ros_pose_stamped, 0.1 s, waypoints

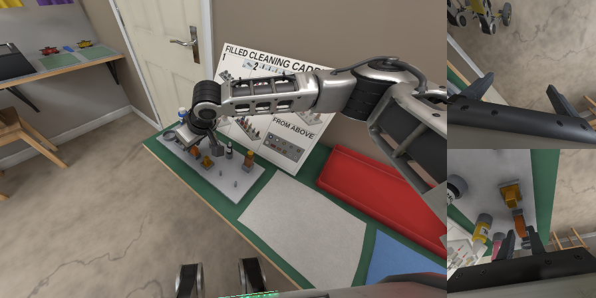R 459 63 63, 30 30 -90, -69 72 1, 28. L 273 419 206, 0 0 -100, 0 100 0, 110. Base. Head -5 48. Camera 119 -7 414, 67 -6 -74, -9 -100 0
right_pose: {position: {x: 0.4589, y: 0.0630, z: 0.0633}, orientation: {x: -0.365, y: 0.905, z: 0.085, w: 0.202}}
right_gripper: {position: 0.0281}
left_pose: {position: {x: 0.2727, y: 0.4186, z: 0.2055}, orientation: {x: 0.000, y: 1.000, z: 0.000, w: 0.000}}
left_gripper: {position: 0.1100}
base: {forward: 0.0000, left: 0.0000, turn_left: 0.000}
head: {pan: -0.086, tilt: 0.837}

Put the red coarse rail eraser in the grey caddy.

right_pose: {position: {x: 0.4587, y: 0.0630, z: 0.1121}, orientation: {x: -0.365, y: 0.905, z: 0.085, w: 0.201}}
left_pose: {position: {x: 0.2727, y: 0.4186, z: 0.2059}, orientation: {x: 0.000, y: 1.000, z: 0.000, w: 0.000}}
head: {pan: -0.095, tilt: 0.835}
